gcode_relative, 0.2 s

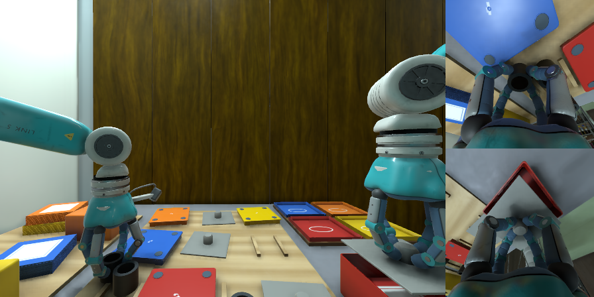R 399 -247 109, 1 -1 -100, -100 -1 -1, 18, tips 0 -15 122, 16 0 123, 0 16 122, -15 0 122. L 485 205 36, 0 -1 -100, 9 -100 1, 31, tips 0 22 122, 22 0 122, 0 -23 123, -22 0 122. Base. Head 0 0. Camera 167 0 246, 100 0 0, 0 -100 0

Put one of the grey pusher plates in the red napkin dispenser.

T1 G91 G1 X-5.2 Y-3.6 Z-9.1 A0.0 B-0.2 C-0.6 S3.0
T2 G91 G1 X-0.4 Y-0.2 Z-0.3 A0.0 B0.0 C0.0 S16.6
